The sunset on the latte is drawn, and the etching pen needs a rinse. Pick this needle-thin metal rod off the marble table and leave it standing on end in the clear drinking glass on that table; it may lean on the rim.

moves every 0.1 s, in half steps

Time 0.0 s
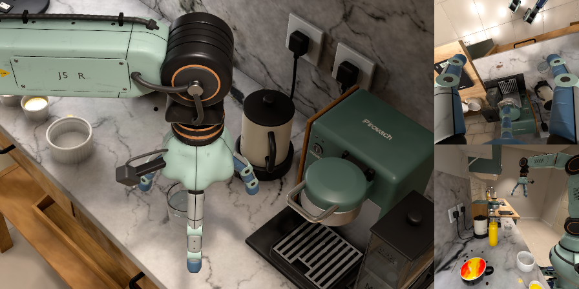C547 R499678391500600500503500600142t500418647i571541647m429541647e412626394

hold
hold
R500502500e498492501
Re497484499
Re497478499
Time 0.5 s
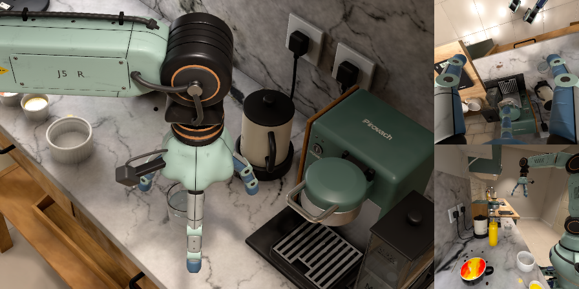C547 R499678391500600500503500600142t500418647i571541647m429541647e412625394

Re497472499
R500502500e497466499
R500502500e497460499
Re498456501
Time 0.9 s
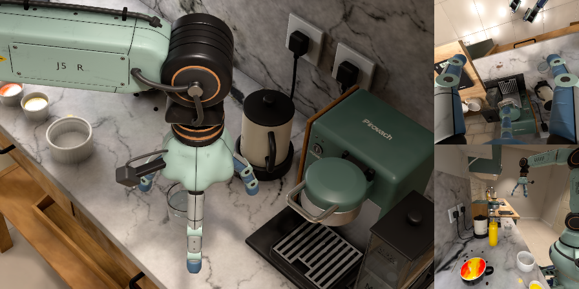C547 R499678391500600500503500600142t500418647i571541647m429541647e411618394

Re500454500
Re502452499
Re503452501
Re504454499
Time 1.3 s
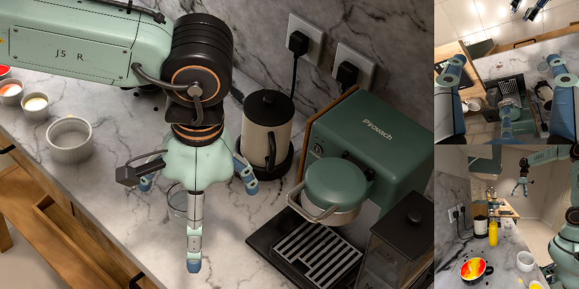C547 R499678391500600500503500600142t500418647i571541647m429541647e411607394

Re504460499
R500500500e504466499
Re504472499
R500498500e503478501
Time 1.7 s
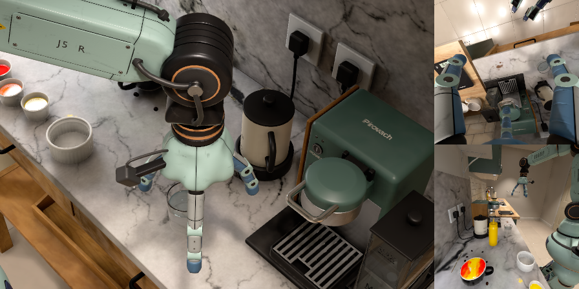C547 R499678391500600500503500600142t500418647i571541647m429541647e412600394

R500498500e502488499
hold
hold
hold
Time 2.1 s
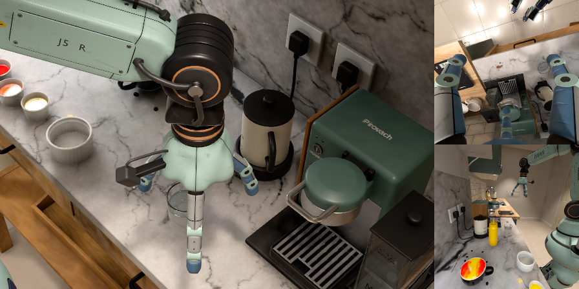C547 R498678391500600500503500600142t500418647i571541647m429541647e413598394

hold
hold
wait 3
R500500500
hold
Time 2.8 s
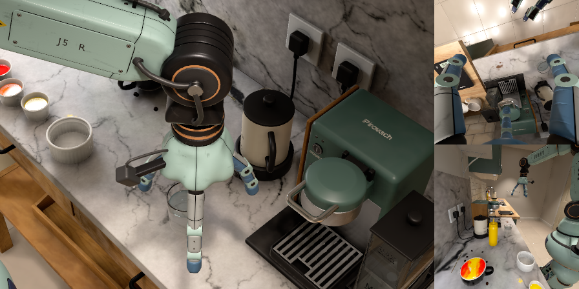C547 R499678391500600500503500600142t500418647i571541647m429541647e413598394

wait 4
R498502523t500505500i495497500m505497500
R497506545t500512500i490494500m510494500
R496512570i490494500m510494500
R495514585t500509499i491495499m509495499
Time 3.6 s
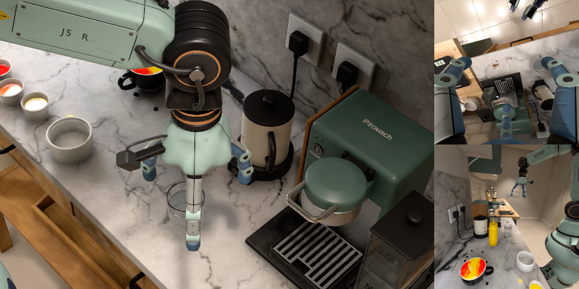C547 R498679400500600500503500600126t500429647i562535647m438535647e412598395

R494516595t500506500i491495500m509495500
R495518600t500506500i490495500m510495500
R496518602502494499500t500506500i490494500m510494500
R497518603502488499500t500507500i490494500m510494500
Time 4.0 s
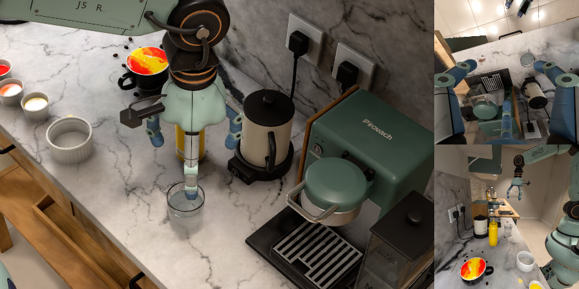C547 R497683421500600499501501600104t500436647i550529647m450529647e415599398

R495520604503480501500t500508500i490494500m510494500
R497522603503474501500t500508500i490494499m510494499
R498522605502470499500t500508500i490494495m510494495
R497522603502468499500t500508500i490494491m510494491
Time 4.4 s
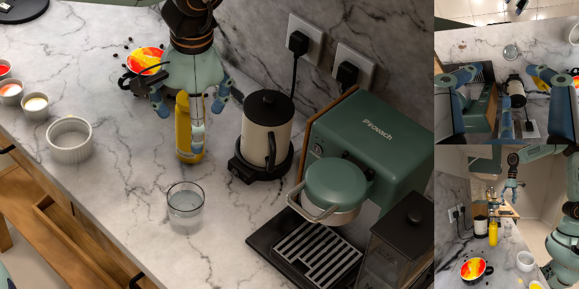C547 R495687444501600500483501599078t500446647i538522645m462522645e421601405

R498524602502464499500t500509500i489493487m511493487
R498526602502460499500t500511495i490494490m510494490
R501526603502458499500t500512492i490495495m510495495
R501528603503456498500t500512489i491495499m509495499
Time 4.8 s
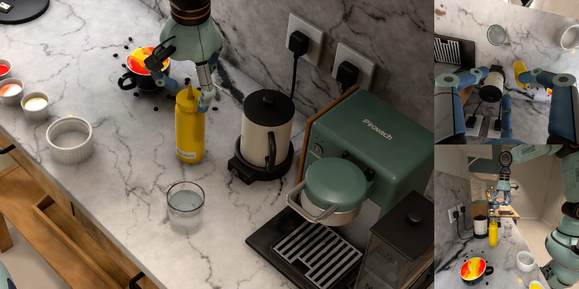C547 R495693466501600500456501590049t500460642i525514633m475514633e428605415

R503532602503452498500t500513490i495497499m505497499
R505534600502452499500t500510494i495497500m505497500
R508538598502452499500t500507497
R510542597502452499500t500505499i498499500m502499500
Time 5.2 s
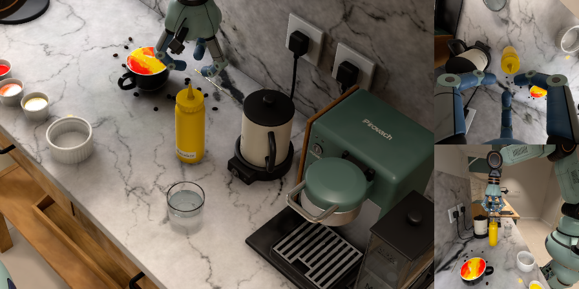C547 R495700489502600501427501569030t500473633i519511633m481511633e435613428

R511546596502452499500t500504500
R515550591502454499500t500505500
R519556586503458498500
R523562581502466496500
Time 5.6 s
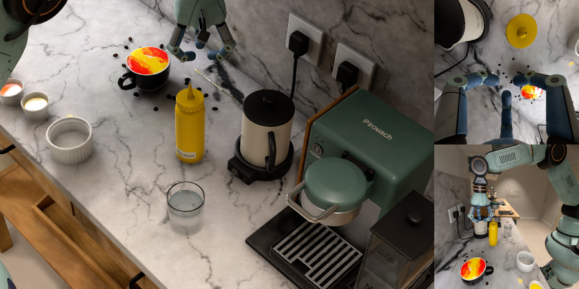C547 R498711509502600502408501540026t500479633i518510633m482510633e442626443

R528568575501478497500
R534576569502490499500
R541580554
R542584542
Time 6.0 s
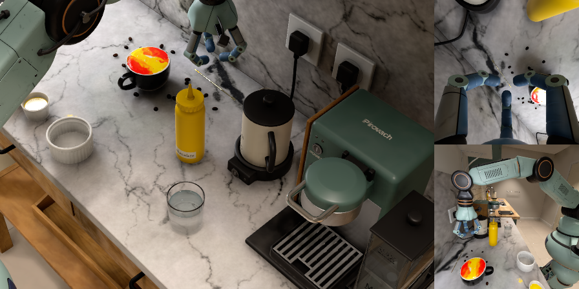C547 R504727524502600502405502530025t500479633i518510633m482510633e449646456

R542578527
R537566516
R529546507
R518530502
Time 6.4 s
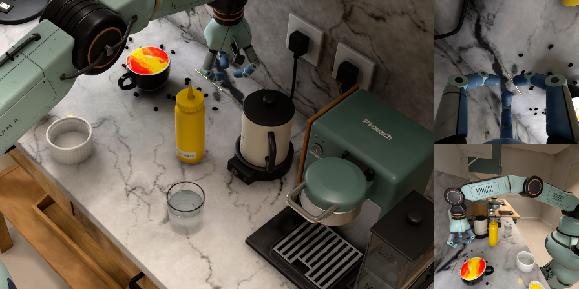C547 R511741528502600502405502530025t500479633i518510633m482510633e454663461

R511518502
R506510501
R504506499
hold
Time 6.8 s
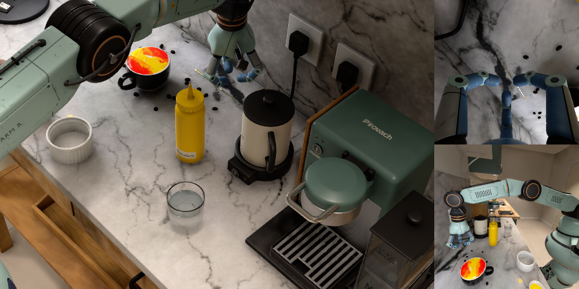C547 R513744528503600503405502530025t500479633i518510633m482510633e455667461

hold
R501500502
hold
R500502500
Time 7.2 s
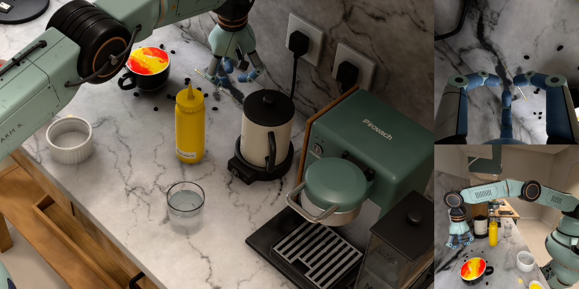C547 R513744528503600503405502530025t500479633i518510633m482510633e455667461

hold
hold
R497518507
R497538514
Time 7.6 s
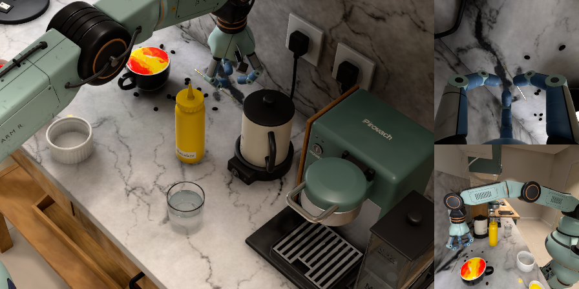C547 R513747529503600503405502530025t500479633i518510633m482510633e455668462

R497548514500502500500
R498546508
R499536503
R500526500500500500500
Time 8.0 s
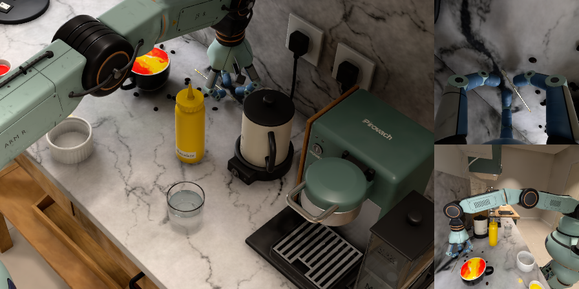C547 R512756531503600503405502531025t500479633i518510633m482510633e456676463

R500516500
R500512500
hold
hold
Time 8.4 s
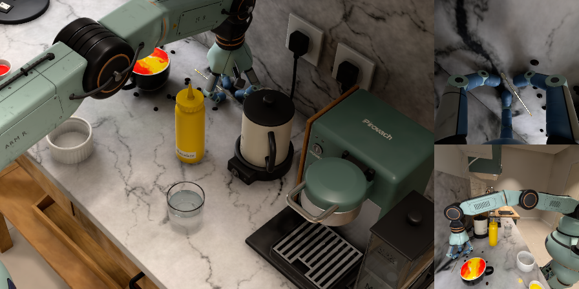C547 R512758531503600503405502531025t500479633i518510632m482510633e456677464

Rt500504500i496498500m504498500
hold
Rt500504500i496498500m504498500
Rt500504500i496498500m505497500
Rt500504500i496498501
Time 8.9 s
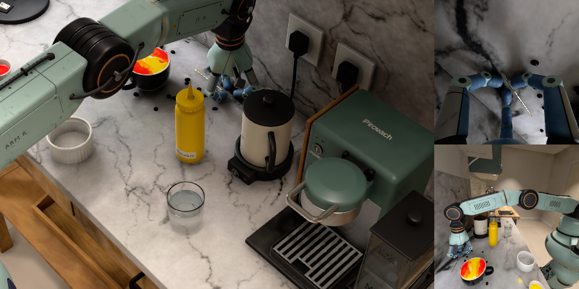C547 R512758531503600503405502531015t500484633i513508632m487508633e456677464

Rt500504500i496498501m505497500
Rt500504500i496497500m505497500
Rt500504500i496497500m505497500
Rt500505500i496497500m505497500
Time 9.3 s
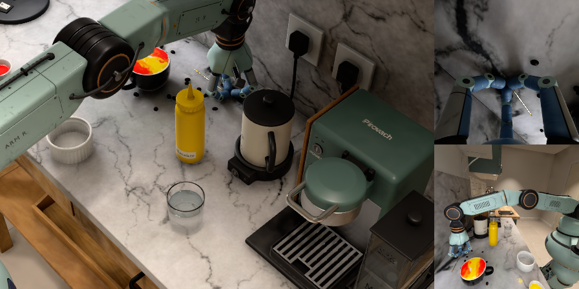C547 R512758531503600503405502531003t500489633i509505632m492504633e456677464

Rt500505500i496498500m504498500
Rt500505500i500500499
R500496500t500502498i497499498m503499497
R500488500t500503496i495497495m506497495
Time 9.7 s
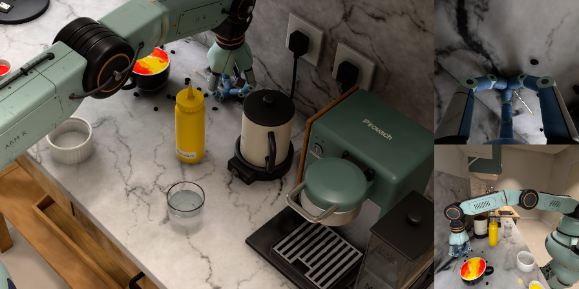C547 R512757531503600503405502531000t500492634i509505633m494504634e456677464

R500480500i494497496
R500478500t500504497i493497496
R500478500
R500478500m506497496
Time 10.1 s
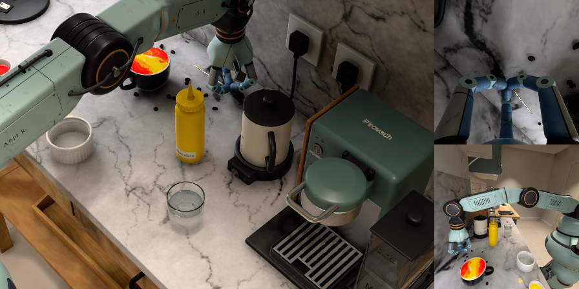C547 R512753531503600503405502531000t500492633i508504633m494503633e455674463

R500480500
R500486500
R500492500
R500498500
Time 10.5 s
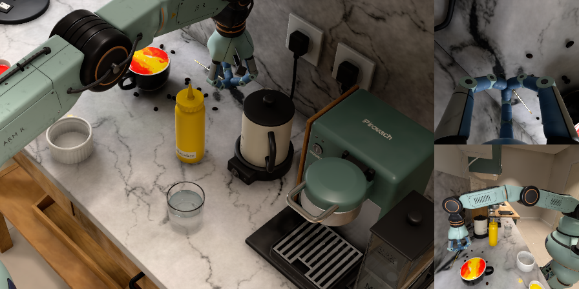C547 R512749531503600503405502531000t500492633i508504633m494503633e455673463

hold
hold
R501478494
R499454488
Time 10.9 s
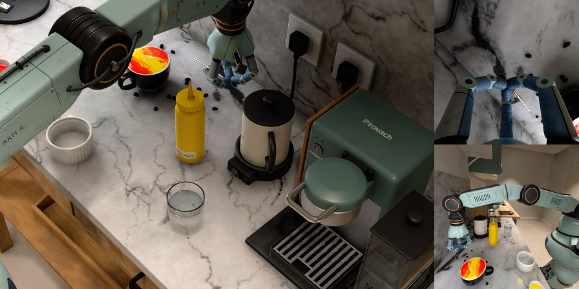C547 R513746530503600503405502531000t500492633i508504633m494503633e455671463

R494428477
R489416469496498498500
R482408462490496492500
R476408456485494488500
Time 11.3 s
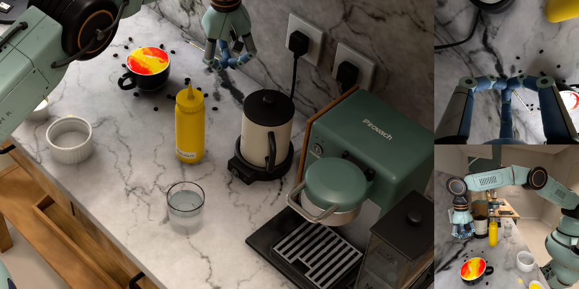C547 R510728523507600499405507529000t500492633i508504633m494503633e452653458

R468412449478494486500
R464416442473492482500
R459424438471490478500
R456430431469490475500i494497496
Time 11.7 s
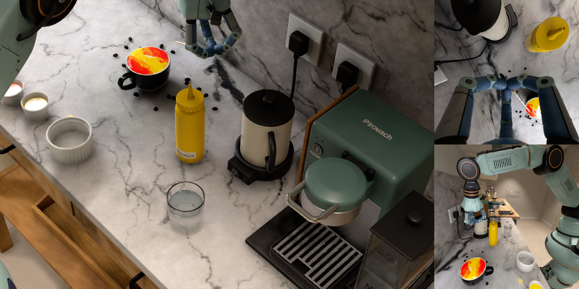C547 R502710509522596482405526520000t500492633i508504633m494503633e441633452

R456436423466490475500
R457442418465490473500
R462452415464488471500
R464458411461488471500
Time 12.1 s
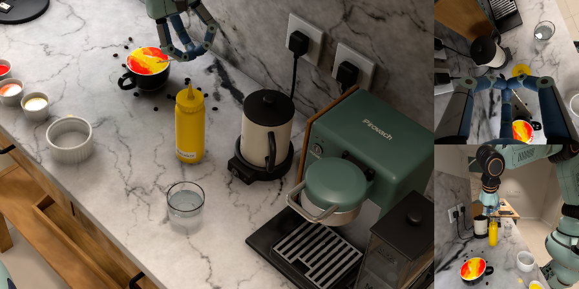C547 R494698491544582463412548503000t500492633i508504633m494503633e429618443

R470466405458488470500
R476478403459488467500
R485490399459486467500
R496502397459486467500
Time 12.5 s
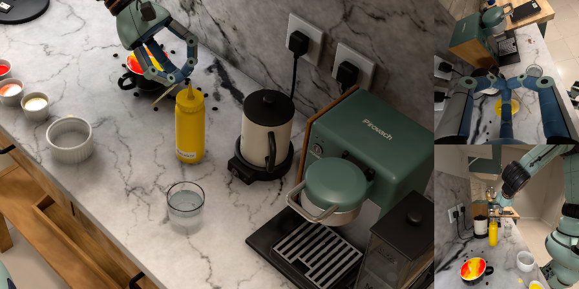C547 R491693471563559449425563481000t500492633i508504633m494503633e421610435

R513522400460488469500
R525538408463490470500
R533550430470492477500
R534552453479494483500
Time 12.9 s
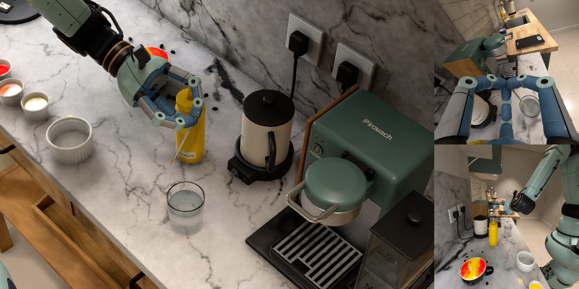C547 R497701451577528443443570457000t500492633i508504633m494503633e424612437

R528544474486496490500
R520530487491496494500
R512516492
R507510496499500498500
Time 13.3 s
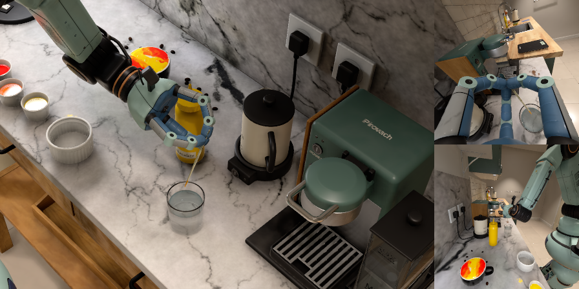C547 R501706448580522444447570452000t500492633i508504633m494503633e430618442

R503506498
R502504499
hold
hold
hold
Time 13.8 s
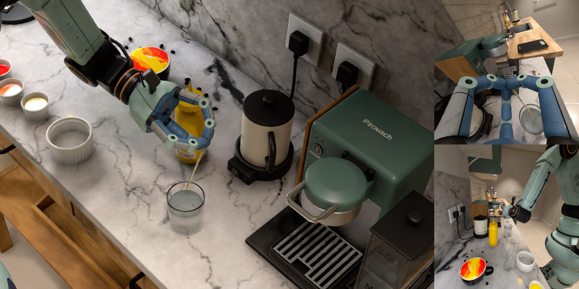C547 R501707448580522443447570452000t500492633i508504633m494503633e431619442

R492514510
R483530518
R483542518499498498500
R489548512
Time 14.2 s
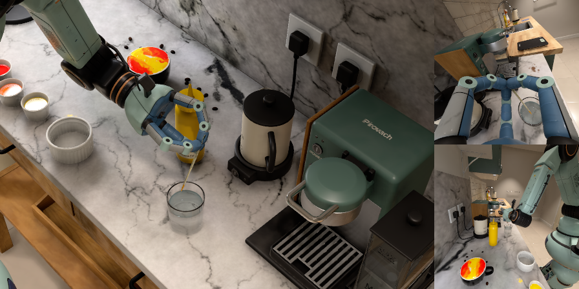C547 R499713450580521444448570452000t500492633i508504633m494503633e431622447

R494554506
R498552504
R499544503
R498532501
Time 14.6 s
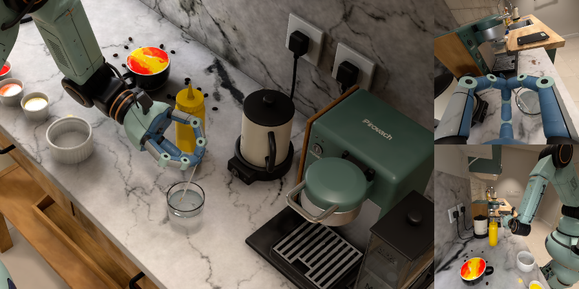C547 R498723451580521444448570451000t500492633i508504633m494503633e435630454

R499524498
R500516500
R500512500
R500508500
